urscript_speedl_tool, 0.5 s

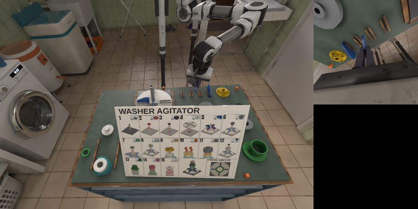R 182 539 553, 8 98 19, -93 0 37, 5. Base. Camera 627, -5 78 62, 100 7 0

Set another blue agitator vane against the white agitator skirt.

speedl(in_tool([0.031, 0.083, -0.047, 0.24, 0.00, 1.10]), a=5)
rq_move(255)
set_base([0.000, 0.000, 0.000])
